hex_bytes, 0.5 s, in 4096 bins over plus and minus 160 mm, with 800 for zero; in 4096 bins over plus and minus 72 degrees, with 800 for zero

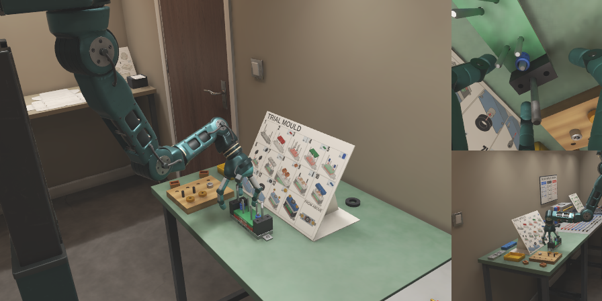R 1 686 1190, 1 100 -1, -86 1 51, 90, tips 0 -49 152, 55 32 152, -42 24 152. Base. Camera 746, -3 39 92, 100 7 0

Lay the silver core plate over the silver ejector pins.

6728FB4E28037FB6D45078007948018138097F67A982B800800800800
